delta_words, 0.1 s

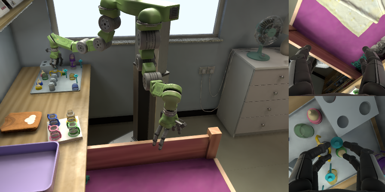R -722 886 1824, -10 99 13, 33 -9 94, 30, tips 18 -23 146, 18 24 147, -18 24 146, -18 -23 147. L 134 782 846, 0 100 0, -69 0 -72, 126, tips 18 74 147, 18 -74 147, -18 -74 147, -18 74 147. Base. Camera 977, 2 54 84, 100 -3 0

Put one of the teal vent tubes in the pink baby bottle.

R down 2 tipaway 0 close 19t500511500i500488500m500488500r500512500 L right 0 tipaway 0 B500500500
